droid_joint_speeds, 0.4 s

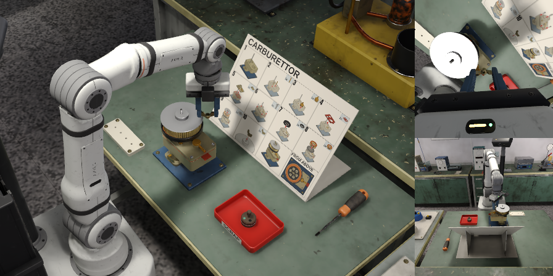R joints -10 1 109 0 71 -45, 459 69 208, -1 -1 -100, 82 -57 0, 34. Torso joints 352. Base. Camera -185 -829 1292, 40 55 -73, 81 -58 0

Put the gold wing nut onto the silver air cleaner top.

[-0.36, -0.14, 0.07, 0.01, 0.07, -0.95, 1.00, 0.000, 0.000, 0.000, 0.000]
